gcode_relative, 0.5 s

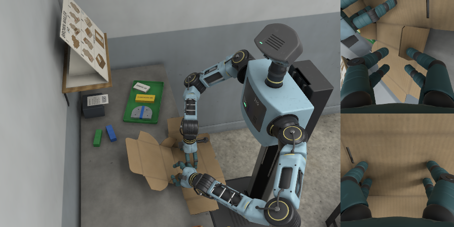R 369 -38 15, 0 0 -100, -2 100 0, 104, tips 19 -60 131, 19 60 131, -19 60 131, -19 -60 131. L 451 86 93, 34 -73 -59, 35 68 -65, 30, tips 19 24 131, 19 -23 131, -19 -23 131, -19 23 131. Base. Camera 624 830 1249, -13 -69 -72, -98 20 -1

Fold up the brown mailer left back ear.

T1 G91 G1 X0.0 Y0.0 Z0.0 A0.0 B0.0 C0.0 S103.6
T2 G91 G1 X12.7 Y-35.4 Z-24.4 A0.0 B0.0 C0.0 S28.3
